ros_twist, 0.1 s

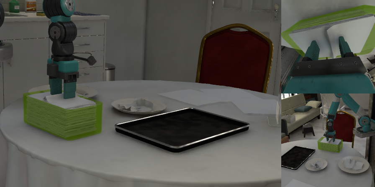R 522 -249 859, 0 0 -100, 72 -70 0, 58. Camera 768 -1665 1193, 0 97 -22, 100 1 4

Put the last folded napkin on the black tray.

twist: {linear: {x: 0.000, y: -0.001, z: -0.021}, angular: {x: 0.00, y: 0.00, z: 0.00}}
gripper: {position: 0.058}
